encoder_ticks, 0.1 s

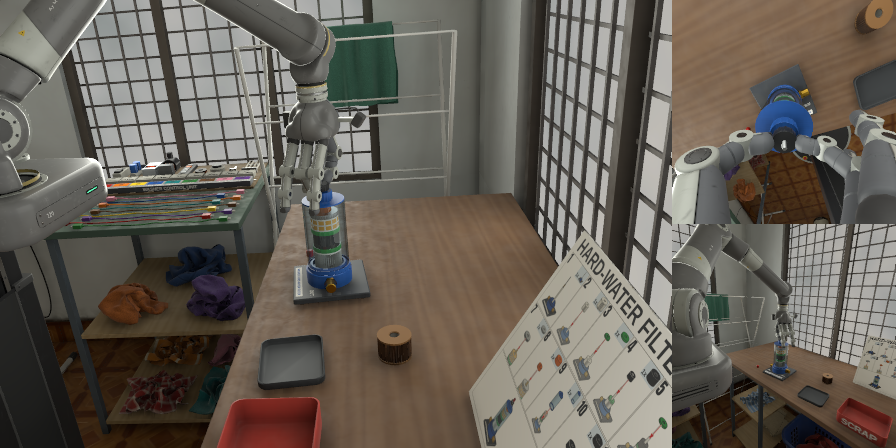R joints -61 43 -50 98 20 67 82, 573 237 1061, 1 0 -100, -23 -97 0, 24, tips 0 -24 157, 30 94 176, 0 23 159, -30 95 176. Torso joints 871. Base. Camera 844 -839 1437, -21 90 -38, 98 19 -8
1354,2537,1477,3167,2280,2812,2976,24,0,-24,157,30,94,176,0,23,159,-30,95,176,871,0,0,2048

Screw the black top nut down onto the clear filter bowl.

1313,2588,1397,3158,2332,2869,3241,9,0,-17,154,30,94,176,0,13,155,-30,96,176,871,0,0,2048
